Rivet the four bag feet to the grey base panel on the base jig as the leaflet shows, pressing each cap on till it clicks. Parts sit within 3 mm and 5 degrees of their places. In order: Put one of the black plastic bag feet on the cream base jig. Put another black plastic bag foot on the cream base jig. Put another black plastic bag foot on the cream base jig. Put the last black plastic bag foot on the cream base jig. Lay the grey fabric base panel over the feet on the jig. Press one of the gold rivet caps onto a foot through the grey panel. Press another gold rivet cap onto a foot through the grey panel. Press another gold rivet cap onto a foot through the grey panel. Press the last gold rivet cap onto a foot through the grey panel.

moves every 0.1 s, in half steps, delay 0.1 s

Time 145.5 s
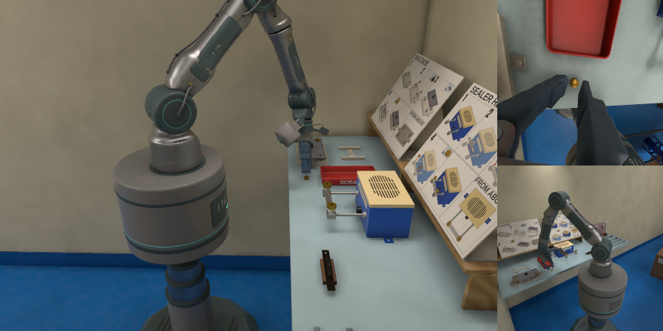C526 R546656550505597476475478406022e504508546

R494498501503502514500
hold
hold
R496498497
hold
R498500496500500500497
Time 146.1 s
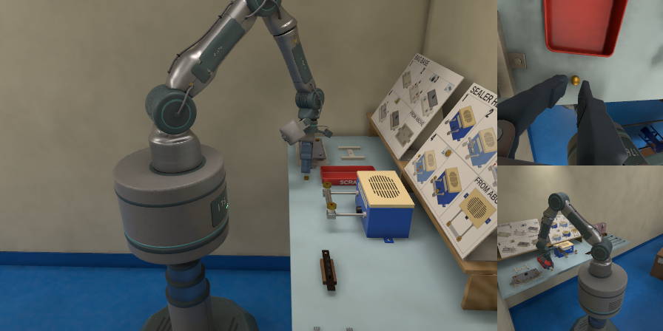C526 R545656551494597477476477406022e506510545

R499504489
R499512485
R498522488
R498528496
R498528501
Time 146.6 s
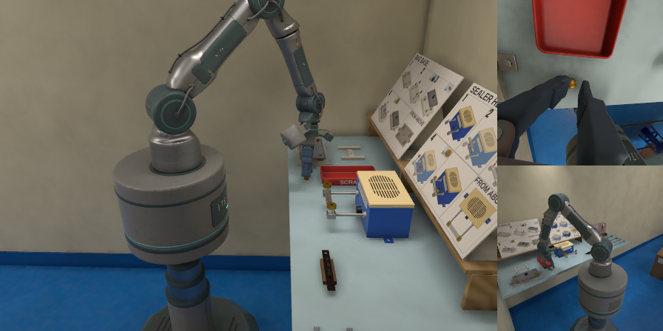C526 R545659549494597478476477406019e508512544

R498522501
R498512501
hold
hold
R497502499500500500491
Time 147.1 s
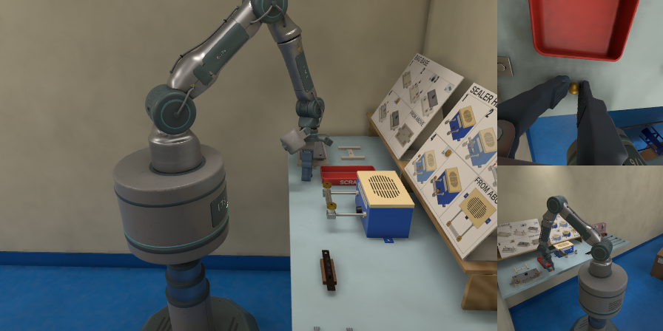C526 R545663549494597477476477406019e511515546

hold
R497502499500500500493
hold
hold
R497502499500500500494
